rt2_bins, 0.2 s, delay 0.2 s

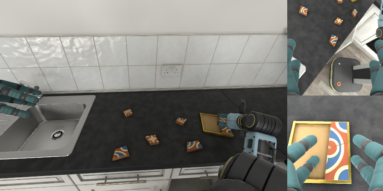R 231 -643 59, 49 -54 -69, -74 -67 0, 51, tips 19 -34 131, 19 34 131, -19 34 131, -19 -34 131. L 518 22 310, -21 -75 -63, -94 -3 34, 112, tips 19 66 131, 19 -66 131, -19 -66 131, -19 66 131. Base. Camera 123 -54 520, 65 -49 -58, -60 -80 0

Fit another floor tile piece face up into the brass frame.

0 143 141 129 129 128 158 137 128 128 128 128 128 128 128 128 128 128 128 128 128 128 128 128 128 128 0 128 128 128 128 128 128 128 128 128 128 128 128 128 128 128
